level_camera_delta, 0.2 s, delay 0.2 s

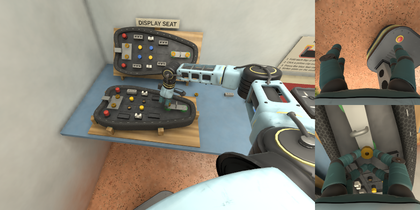R 45 548 476, -7 100 3, -39 0 -92, 20, tips 19 -19 130, 19 17 130, -19 5 126, -19 -5 126. L -285 967 -221, 0 100 0, 54 0 84, 112, tips 19 66 131, 19 -66 131, -19 -66 131, -19 66 131. Base. Head -29 50. Camera 1452, 0 77 64, 100 0 0

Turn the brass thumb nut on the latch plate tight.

R505500506500548500487t500501500i500498499m500499500r500501500 L500500500500500500500 B500500500
